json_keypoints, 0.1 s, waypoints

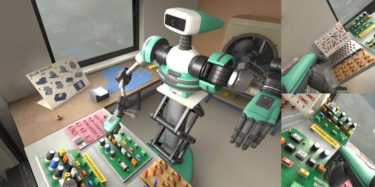R 476 -92 60, 0 0 -100, 100 1 0, 0, tips 21 44 80, 18 47 124, 6 44 74, -10 40 66, -22 39 60. L 297 420 394, 0 -1 -100, -100 0 0, 96, tips 15 12 123, 21 -106 124, 4 -106 125, -13 -107 122, -28 -104 102. Base. Camera 775 449 783, -56 -60 -57, -73 69 0
{"right": {"points": [475.6, -91.9, 179.9, 465.6, -91.9, 59.9, 485.6, -91.6, 59.9], "thumb": [21.0, 44.2, 80.3], "index": [17.7, 47.5, 124.5], "middle": [5.9, 43.8, 74.3], "ring": [-9.9, 40.2, 66.5], "little": [-22.2, 38.9, 59.5]}, "left": {"points": [296.8, 420.7, 514.2, 238.7, 419.9, 394.2, 354.7, 420.0, 394.1], "thumb": [15.1, 12.0, 123.1], "index": [21.1, -105.7, 124.2], "middle": [4.0, -106.2, 125.3], "ring": [-12.5, -106.9, 121.5], "little": [-28.1, -104.4, 102.2]}, "base": [0.0, 0.0, 0.000]}

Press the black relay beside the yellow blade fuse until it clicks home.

{"right": {"points": [474.3, -50.8, 174.7, 465.2, -51.2, 54.6, 485.2, -51.0, 54.8], "thumb": [22.3, 44.9, 81.4], "index": [16.7, 48.7, 125.1], "middle": [5.9, 43.8, 74.2], "ring": [-10.0, 40.2, 66.4], "little": [-22.0, 38.4, 60.0]}, "left": {"points": [297.0, 420.2, 513.9, 238.9, 420.1, 394.0, 354.9, 420.2, 393.9]}, "base": [0.3, 0.1, 0.000]}
